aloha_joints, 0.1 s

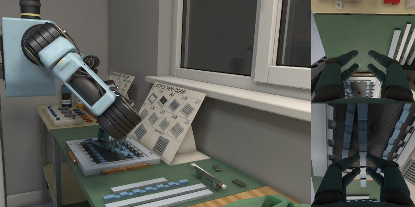R joints 39 34 -75 127 39 -99 67, 314 -66 58, 14 1 -99, 96 26 13, 11, tips 19 -14 130, 19 13 130, -19 13 130, -19 -13 130. L joints 83 93 -97 125 -98 79 33, 351 376 135, 0 0 -100, 100 1 0, 22, tips 19 19 131, 19 -19 131, -19 -19 131, -19 19 131. Torso joints 688. Base. Camera -34 -1079 421, 45 88 -18, 89 -45 3
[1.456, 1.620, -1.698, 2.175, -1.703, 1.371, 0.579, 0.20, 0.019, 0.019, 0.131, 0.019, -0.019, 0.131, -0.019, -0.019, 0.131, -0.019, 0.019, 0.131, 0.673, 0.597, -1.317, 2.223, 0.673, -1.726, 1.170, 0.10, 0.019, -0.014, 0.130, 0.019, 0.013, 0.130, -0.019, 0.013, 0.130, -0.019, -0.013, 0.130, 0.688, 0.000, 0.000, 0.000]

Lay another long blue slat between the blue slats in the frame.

[1.456, 1.621, -1.698, 2.177, -1.702, 1.371, 0.579, 0.20, 0.019, 0.018, 0.131, 0.019, -0.019, 0.131, -0.019, -0.018, 0.131, -0.019, 0.019, 0.131, 0.654, 0.501, -1.284, 2.112, 0.612, -1.722, 1.326, 0.00, 0.019, -0.005, 0.127, 0.019, -0.001, 0.124, -0.019, 0.000, 0.124, -0.019, 0.001, 0.124, 0.688, 0.000, 0.000, 0.000]
